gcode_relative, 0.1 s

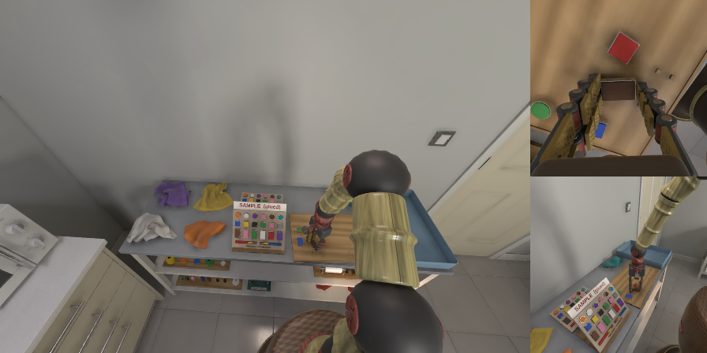R 470 -167 836, 0 0 -100, -98 -21 0, 41. Base. Camera 57 171 1743, 70 -16 -69, -22 -98 0

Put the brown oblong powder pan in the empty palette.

G91 G1 X0.2 Y-0.1 Z5.4 A0.0 B0.0 C0.0 S35.4
